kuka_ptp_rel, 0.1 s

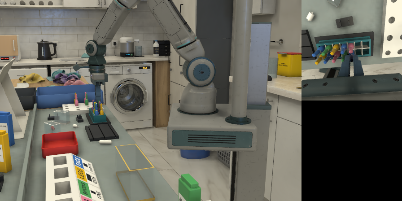R joints -10 26 -25 117 16 40 -49, 494 -81 88, 0 0 -100, 40 -92 0, 8. Torso joints 538. Base. Camera 110 1258 381, 11 -97 -21, -99 -11 -1

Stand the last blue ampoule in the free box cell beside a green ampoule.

PTP_REL {A1 0.03, A2 0.06, A3 0.05, A4 0.05, A5 0.05, A6 -0.11, A7 -0.04}
GRIP(6.5)
